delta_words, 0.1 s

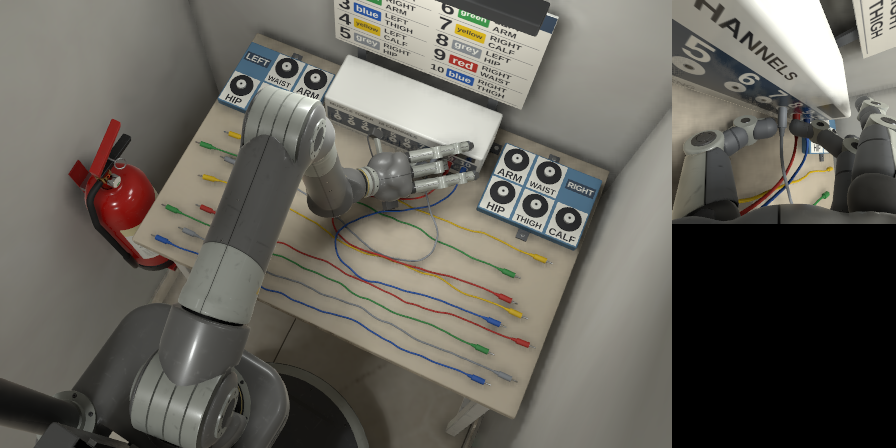R 167 1427 683, 79 46 41, 59 -76 -28, 14, tips 0 -21 156, 30 100 174, 0 17 159, -30 103 173. Base. Camera 1470, -3 93 36, 100 3 0

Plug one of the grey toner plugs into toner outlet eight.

R left 4 up 3 near 1 close 2t500501500i500499501m500499500r500500500 B500500500
